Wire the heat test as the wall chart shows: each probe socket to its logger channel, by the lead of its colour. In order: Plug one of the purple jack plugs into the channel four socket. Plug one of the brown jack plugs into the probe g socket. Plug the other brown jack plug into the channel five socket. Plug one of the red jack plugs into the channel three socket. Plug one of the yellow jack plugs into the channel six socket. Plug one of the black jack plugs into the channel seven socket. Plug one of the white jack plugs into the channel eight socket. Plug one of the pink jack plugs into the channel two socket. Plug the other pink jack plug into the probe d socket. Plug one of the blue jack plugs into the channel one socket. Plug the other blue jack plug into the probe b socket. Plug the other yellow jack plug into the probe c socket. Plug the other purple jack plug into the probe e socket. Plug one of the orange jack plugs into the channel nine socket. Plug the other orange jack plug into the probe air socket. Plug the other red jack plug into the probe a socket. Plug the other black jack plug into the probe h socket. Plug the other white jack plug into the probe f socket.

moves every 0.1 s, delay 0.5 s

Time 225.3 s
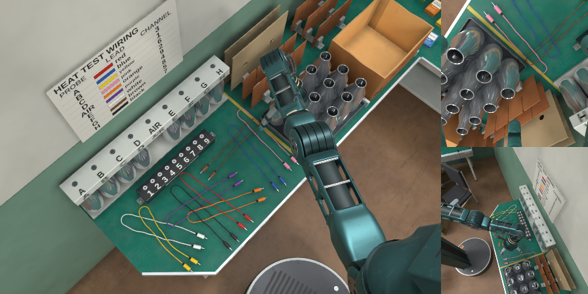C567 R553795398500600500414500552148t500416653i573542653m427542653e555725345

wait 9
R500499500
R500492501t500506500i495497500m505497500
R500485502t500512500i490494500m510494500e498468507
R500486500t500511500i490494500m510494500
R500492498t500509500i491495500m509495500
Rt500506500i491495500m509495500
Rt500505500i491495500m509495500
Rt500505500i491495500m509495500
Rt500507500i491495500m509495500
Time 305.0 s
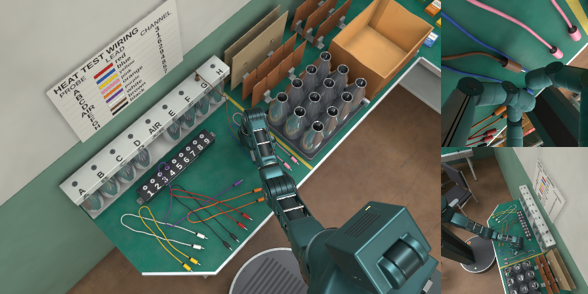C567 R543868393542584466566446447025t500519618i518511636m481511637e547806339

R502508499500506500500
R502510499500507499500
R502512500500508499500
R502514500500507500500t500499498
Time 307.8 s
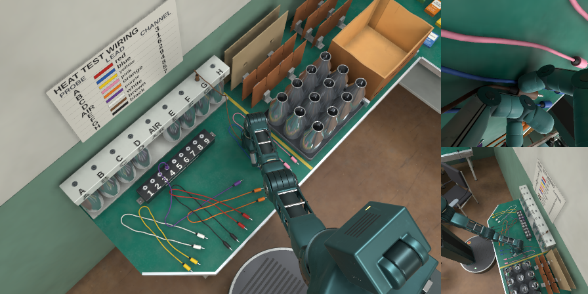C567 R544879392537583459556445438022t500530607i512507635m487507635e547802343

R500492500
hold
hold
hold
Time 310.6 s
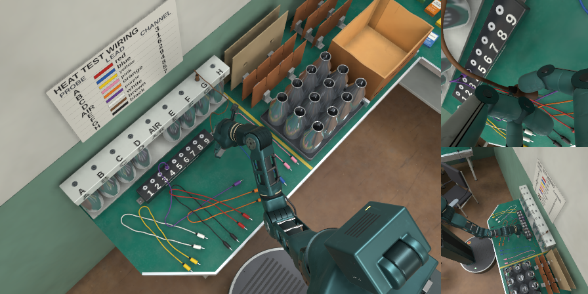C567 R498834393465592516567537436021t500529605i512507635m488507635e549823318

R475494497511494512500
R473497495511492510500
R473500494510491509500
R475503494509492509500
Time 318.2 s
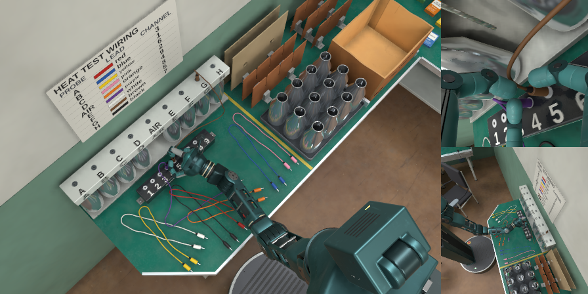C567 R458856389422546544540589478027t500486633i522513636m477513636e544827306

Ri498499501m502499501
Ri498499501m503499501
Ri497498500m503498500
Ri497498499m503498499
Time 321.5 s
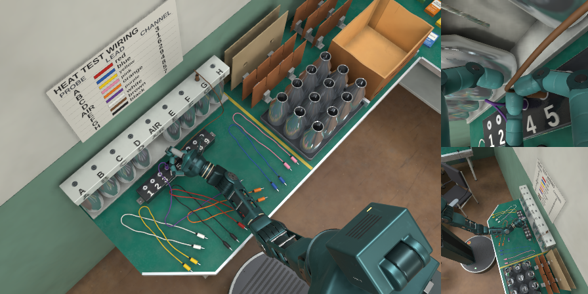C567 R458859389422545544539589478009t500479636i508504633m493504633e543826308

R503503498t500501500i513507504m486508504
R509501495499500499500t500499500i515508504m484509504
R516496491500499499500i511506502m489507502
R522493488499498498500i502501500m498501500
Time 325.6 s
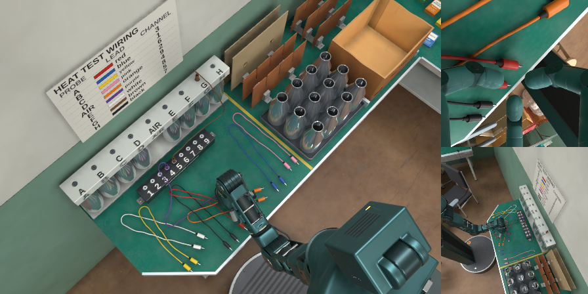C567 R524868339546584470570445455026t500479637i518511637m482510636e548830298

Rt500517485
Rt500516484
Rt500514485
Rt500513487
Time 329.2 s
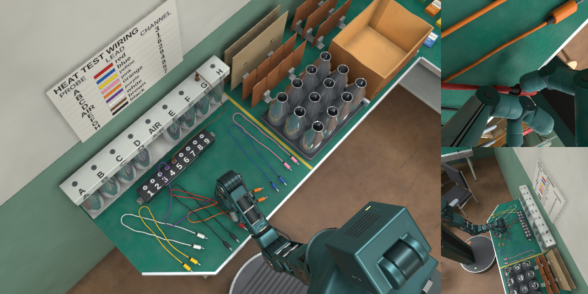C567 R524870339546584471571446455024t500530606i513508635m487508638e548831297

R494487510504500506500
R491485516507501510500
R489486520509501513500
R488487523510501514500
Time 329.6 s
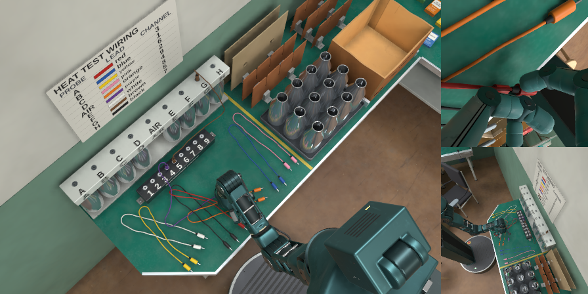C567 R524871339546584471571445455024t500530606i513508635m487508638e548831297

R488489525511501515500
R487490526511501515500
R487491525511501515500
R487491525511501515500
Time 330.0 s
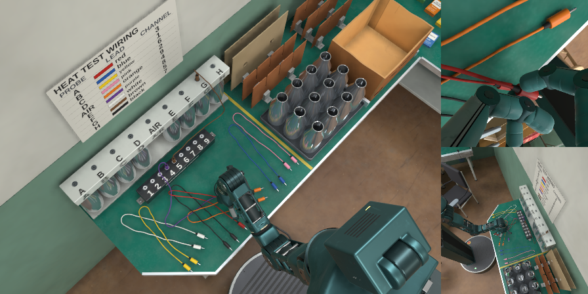C567 R520866345536591478576458451023t500530606i513508635m489506636e548830299

R487492525511501514500
R487492526511501514500
R487492525511501515500
R487492525511501515500
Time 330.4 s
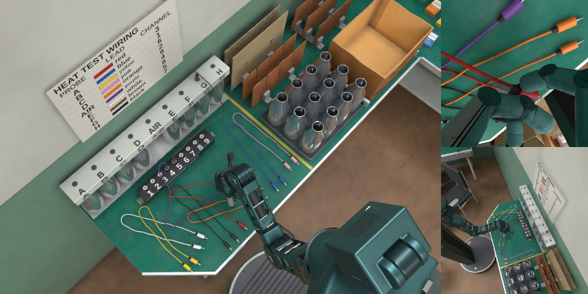C567 R514861356514599493582484445022t500530606i513508635m489506636e550830299

R487492524511502515500
R486492522511502515500
R485491520512502515500
R483491518512502515500
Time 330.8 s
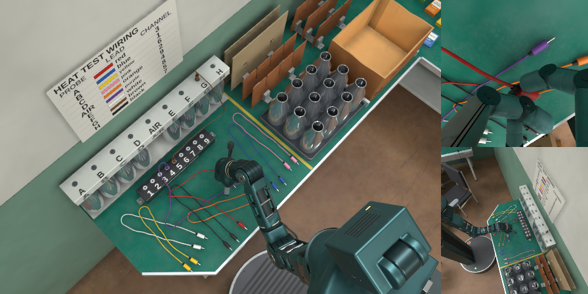C567 R508857368492599509581511443022t500530606i513508635m489506636e553831299

R481492516511503514500
R478493513511503514500
R475494509512504514500
R471496503511505514500
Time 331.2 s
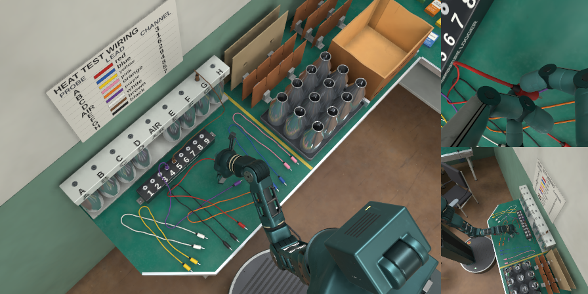C567 R501853379471592526574539445022t500530606i513508635m489506636e555831298

R467498497510505514500
R465502490510506512500
R463504484509506510500
R460505479508505509500
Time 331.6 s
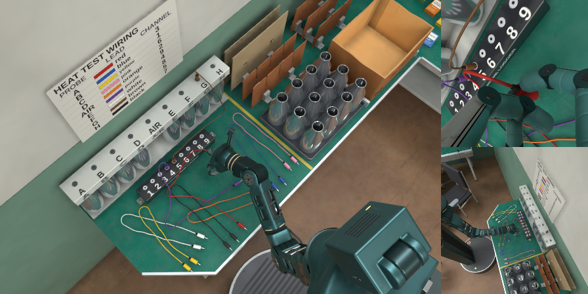C567 R491849386454578542561562451022t500530606i513508635m489506636e555832294

R459507476507505509500
R459509477506505508500
R459509481505504506500
R463508494503502504500
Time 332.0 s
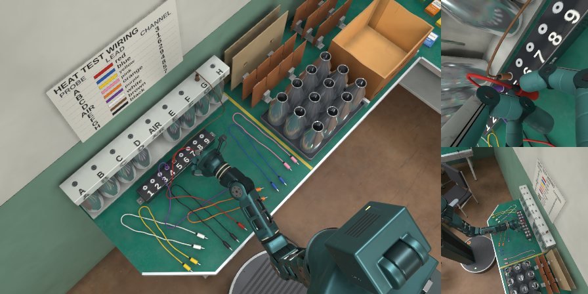C567 R476849384445561557544579457022t500530606i513508635m489506636e554833290

R470508505501501502500
R481509508
R490510505
R497506502
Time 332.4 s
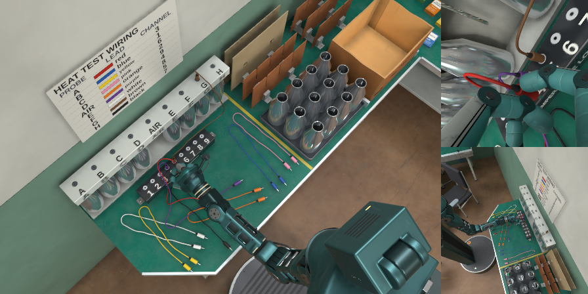C567 R458853375443549566531587463022t500530606i513508635m489506636e547832290

hold
hold
hold
R500500501505500501500
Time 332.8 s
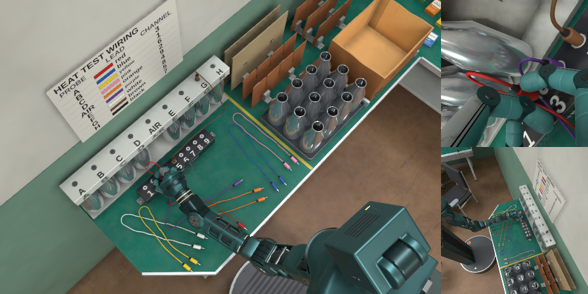C567 R447857376443546568528589464022t500530606i513508635m489506636e537828295

R501500502509500503500
R500500501510500503500
R500500501510500503500
R500502500507500502500
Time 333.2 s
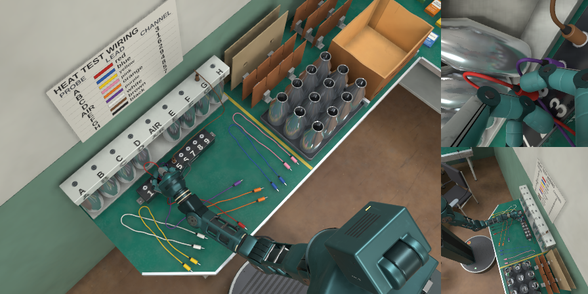C567 R447858376443546568528589464022t500530606i513508635m489506636e537828295

R500503500
R498501499
R497501498
R498500498
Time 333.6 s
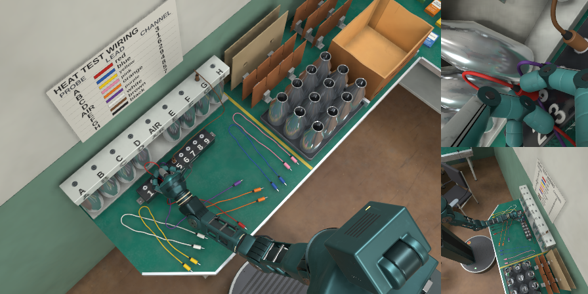C567 R447857377441535573525594476022t500530606i513508635m489506636e535827297

R499500499
hold
hold
R500494501
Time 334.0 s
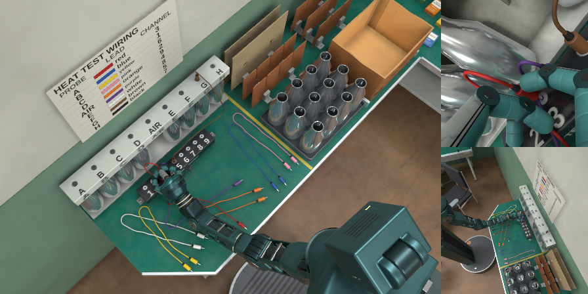C567 R446858376441531575524595480022t500530606i513508635m489506636e533826298

R500489501
R499487500
R497487498
R495492495
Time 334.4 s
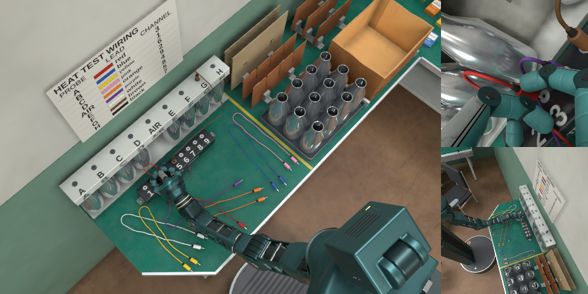C567 R446858376441531575524595480022t500530606i513508635m489506636e533826297

R494498493
R496500495
hold
hold
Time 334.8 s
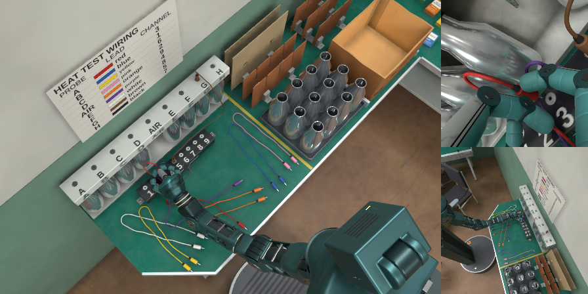C567 R446853376441531575524595479022t500530606i513508635m489506636e535827296

hold
R502500502499503499500
R505500503499505499500
R506500503499506499500
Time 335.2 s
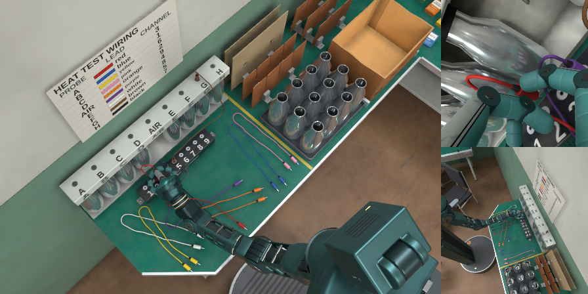C567 R444852374441531575524595479022t500530606i513508635m489506636e535827295

R507502503499507498500
R507503503499506498500
R506506502498505498500
R504510501499504499500
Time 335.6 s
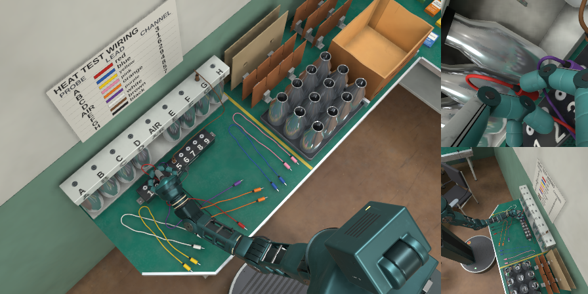C567 R445852375444532577524595478022t500530606i513508635m489506636e534827295

R501512501
R497510501
R495506502
R494502502
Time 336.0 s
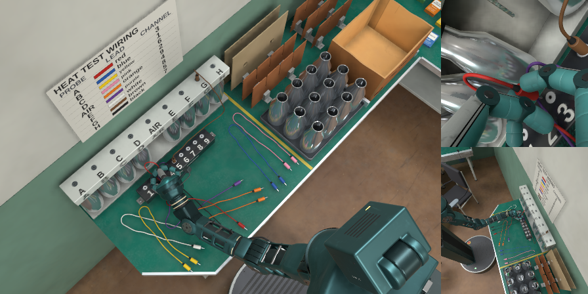C567 R448854376452535580524593474022t500530606i513508635m489506636e534827295

R495500502
R497500501
hold
hold
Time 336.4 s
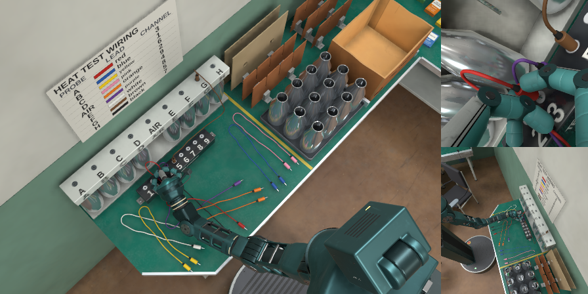C567 R447858377454535581524593473022t500530606i513508635m489506636e530826296

hold
R501502500
R501503500
R501504499
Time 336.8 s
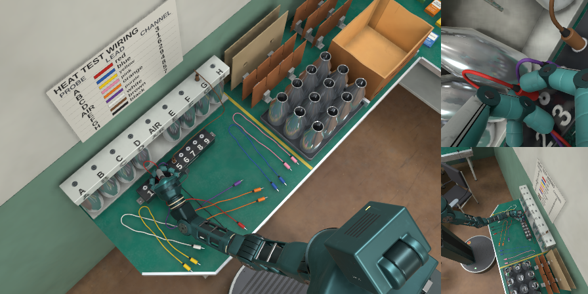C567 R446858377454535581524593473022t500530606i513508635m489506636e529825297

R500505498
R500506498
R500507498
R500508498
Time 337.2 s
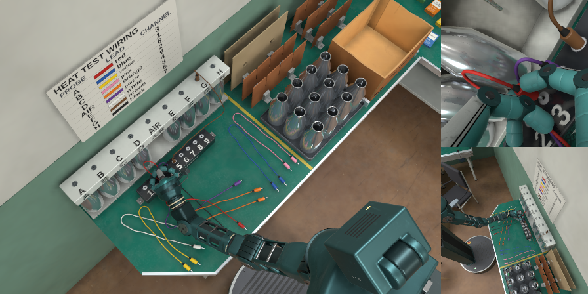C567 R446859377454535581524593473022t500530606i513508635m489506636e528825297

R500509499
R500507499
hold
hold
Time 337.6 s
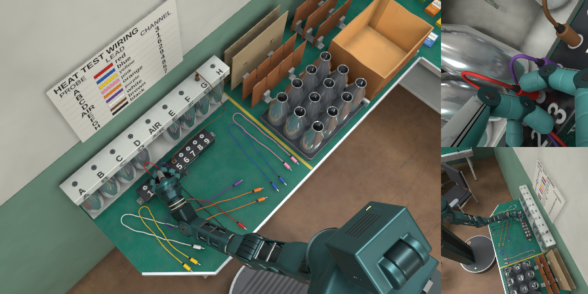C567 R446860377454535582524594474022t500530606i513508635m489506636e527824298

hold
R500509500t500499498
R499512500
R500514499t500499498
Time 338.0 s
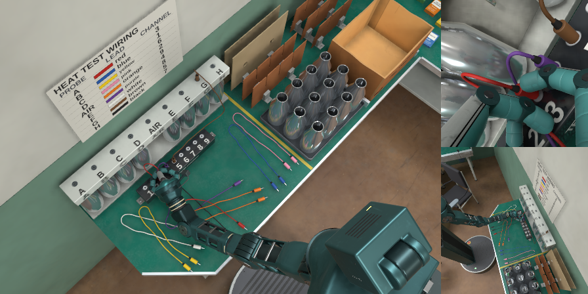C567 R446861377454534582524594474022t500530606i513508635m490506635e526823298

R501515498498499499500
R502515498
R503512499
hold
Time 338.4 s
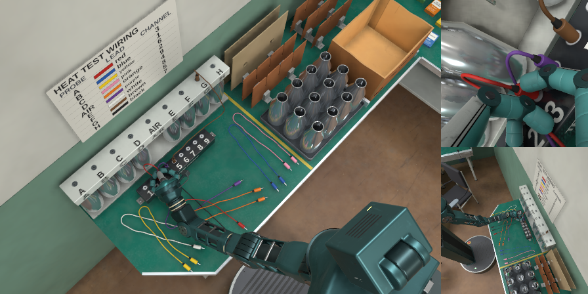C567 R446862377453534582523594474021t500529605i514508635m490506635e524822299

hold
R501510499
R501508499
hold
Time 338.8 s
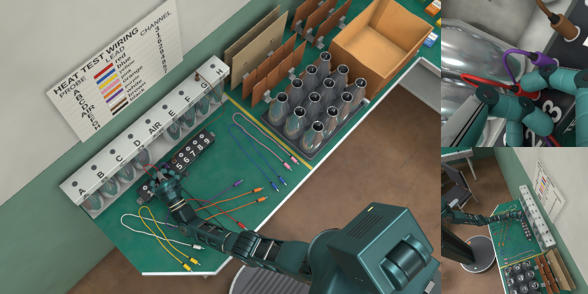C567 R446863377453535581522594473021t500529604i514508635m490506635e524822300

hold
R501505499t500486516i495497502m501500502
R502502497t500448535i499500502m495503503
R505501490501500498500t500447530i504503502m490506502
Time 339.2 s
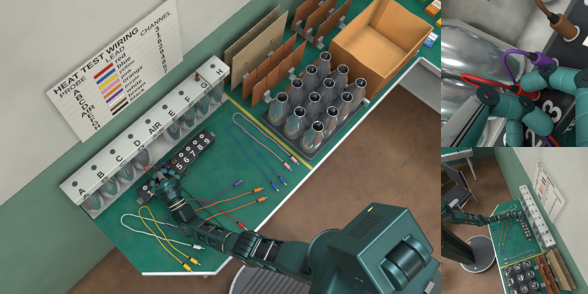C567 R446863377453535581523593473021t500529604i514508635m490506635e524822299

R508498481503500496500t500463516i505503500m489506501
R506490471509499490500t500479506i504503499m490506500
R502483461514497482500t500494501i502501499m493504500
R497477457519496476500t500502499m498501499
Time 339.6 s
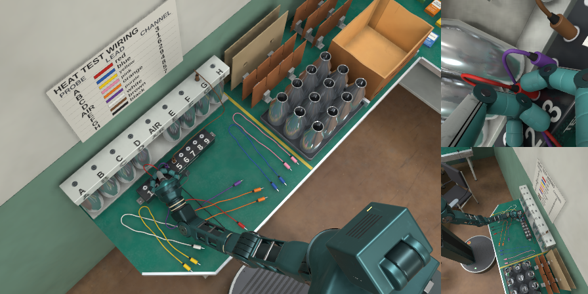C567 R446863376453536581524593472011t500513621i514508637m489506637e526823298

R494475456522494474500t500506498m503498499
R493476457523493474500t500505499m504498500
R493478459524492474500
R494479462525491475500t500501500
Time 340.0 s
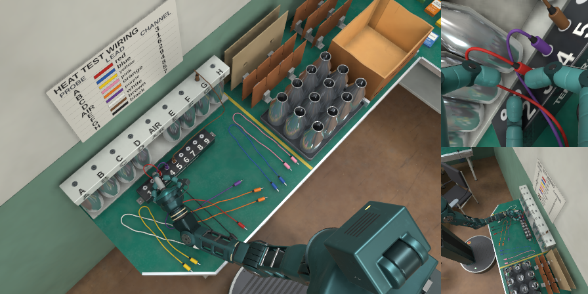C567 R448858364457534584539591483033t500472638i519511637m478513637e536829289

R495479465525490477500
R495481467526489478500
R496483469527489479500
R497485472527488480500
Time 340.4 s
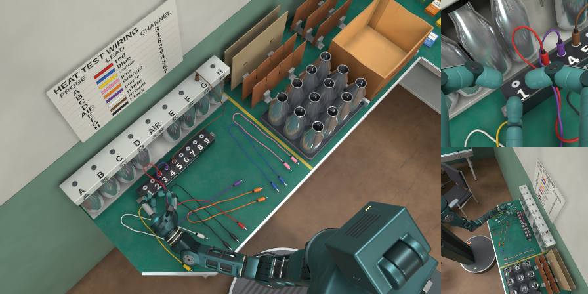C567 R445848345459520589571568517027t500478636i519511637m481511637e543832283

R497486474527487481500
R497488476527487483500
R498490478526487485500
R499493479526486487500
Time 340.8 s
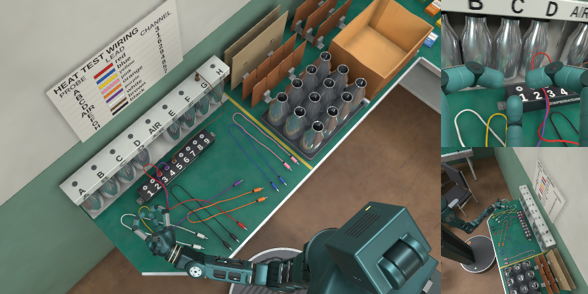C567 R443839330449501586583527549027t500479636i519511637m481511637e551833280

R499494478527484487500
R499496478529483488500
R500499480529483489500
R501502481529482490500
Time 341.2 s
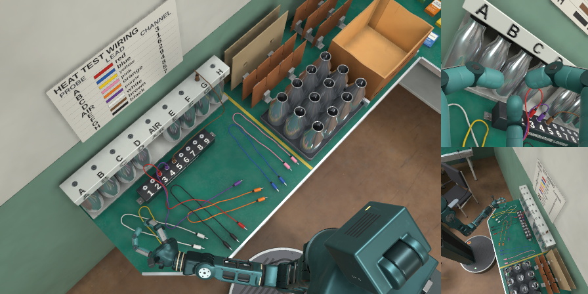C567 R441834319432484571573482566027t500479636i519511637m481511637e558834279

R501503481529481491500
R503506483528480492500
R504507485528479493500
R506508486528478495500
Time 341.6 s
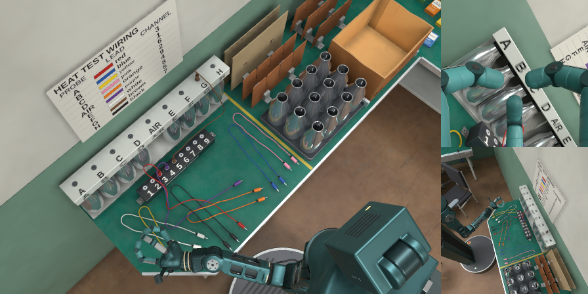C567 R440832309413474542549442565027t500479636i519511637m481511637e562834278

R507510488527477496500
R509511490527476497500
R511511493526475498500
R513512495525475499500
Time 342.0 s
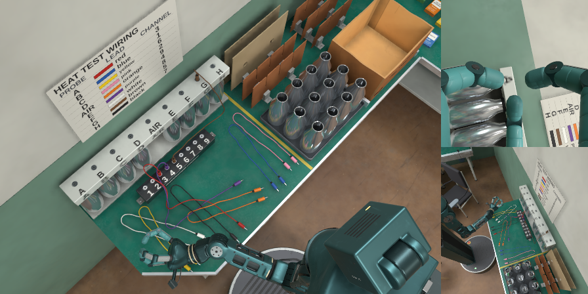C567 R441834300403475502523413543027t500479636i519511637m481511637e561834279

R514512497525474500500
R515512499524473500500
R516512501523473500500
R517512502523472500500
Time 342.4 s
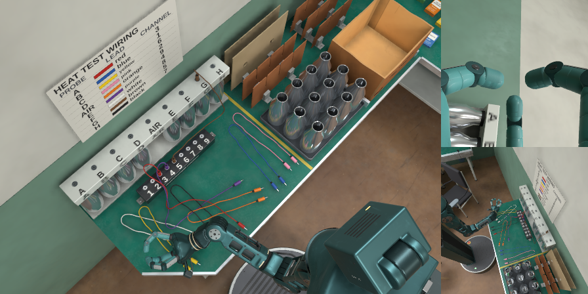C567 R446839294409488460509401510027t500479636i519511637m481511637e555833283

R517512504523472499500
R517513505522472499500
R517513504521471499500
R516513504521471499500
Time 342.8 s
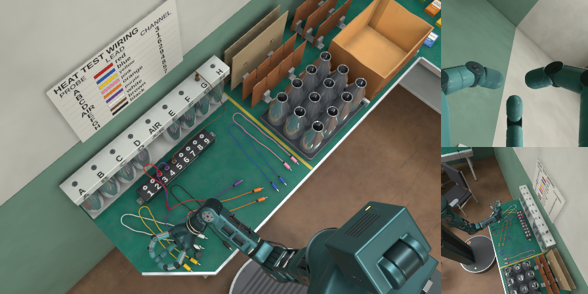C567 R453845293433509426512403478027t500479636i519511637m481511637e546831291

R515514505521471498500
R514514504521471497500
R513514503521470497500
R513515503521470497500
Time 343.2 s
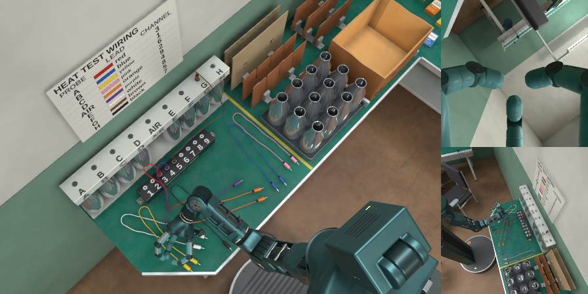C567 R462852294469537412526415455027t500479636i519511637m481511637e536827298

R513515503521471497500
R512514502520472497500
R511514501518472496500
R509512501515477497500
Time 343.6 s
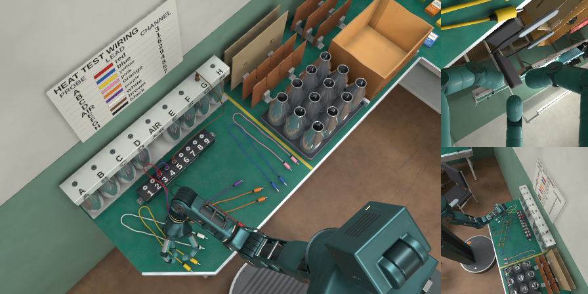C567 R470859297509564424546429446027t500479636i519511637m481511637e528824299

R506509502510484498500
R503505501505491499500
R502502500
hold
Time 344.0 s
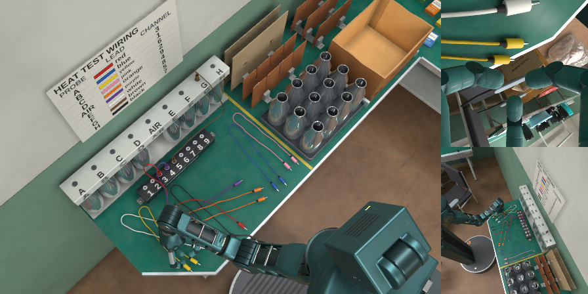C567 R476866299540581457566442452027t500479636i519511637m481511637e525824293

R500500500500500500500
Rt500499504
Rt500507508
Rt500511504
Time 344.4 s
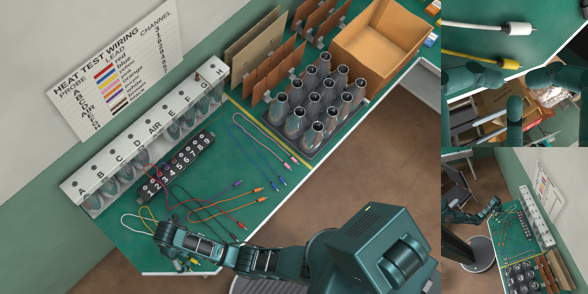C567 R478868300547584472572445457027t500479636i519511637m481511637e525824290

Rt500519494
Rt500521488
Rt500520487
Rt500519485
Rt500517484
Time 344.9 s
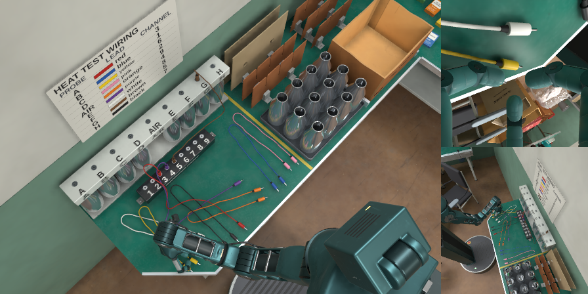C567 R478868300547584472572445457023t500484643i519511637m481511637e525824290

Rt500515484
Rt500513485
Rt500510489
hold
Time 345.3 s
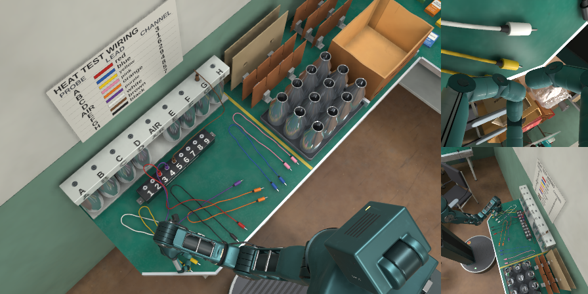C567 R478868300547584472572445457019t500509628i519511637m481511637e525824290

hold
R500507500t500501500
R500515500
R500519500
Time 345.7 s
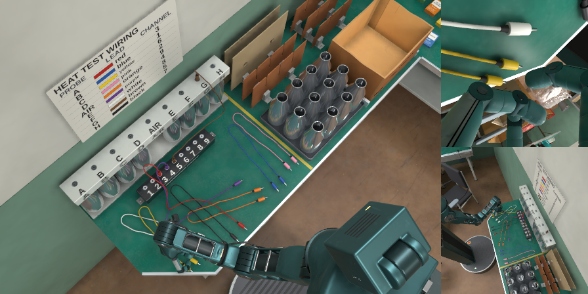C567 R478868300547584472572445457030t500527609i519511637m481511637e525824290

R500519500501500501500
R500516501t500499499
R500513500t500499498
R500507500
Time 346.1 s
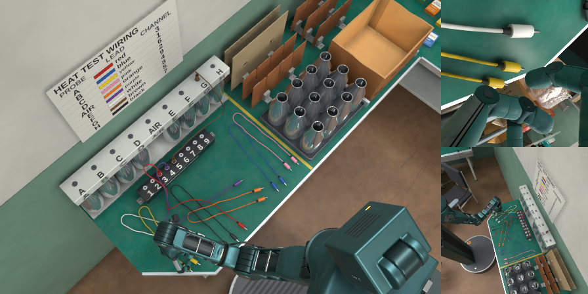C567 R478871300547583472572445457032t500530607i519511637m481511637e525825289

hold
hold
Rt500500501
Rt500501502
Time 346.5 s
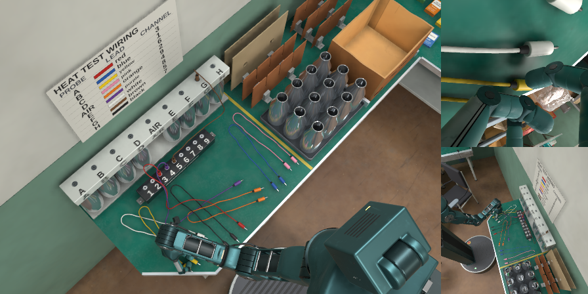C567 R478878300547584472572446457031t500529606i519511637m482510636e526825289

Ri493496502m507496502
hold
Rt500499498i488493493m507496502
Rt500499497i488493490m507496501
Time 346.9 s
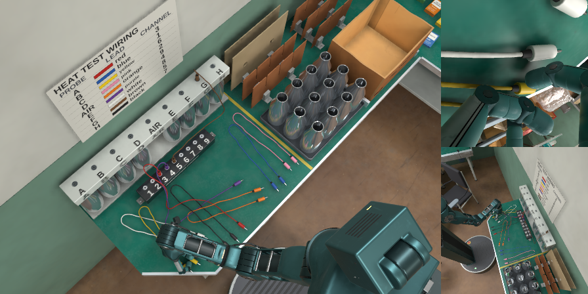C567 R478879300546584472573446457031t500529605i519511637m482510635e527825289

Ri488493490m512493490
Ri488493490
hold
R500503499t500500501
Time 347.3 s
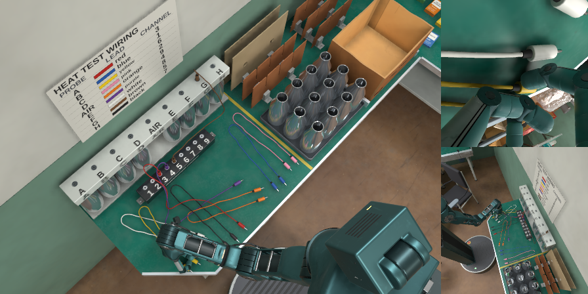C567 R478878300546584472573446457024t500530606i514508638m487508637e527825289

R500503499t500500502
Rm512493491
Rt500501502
hold
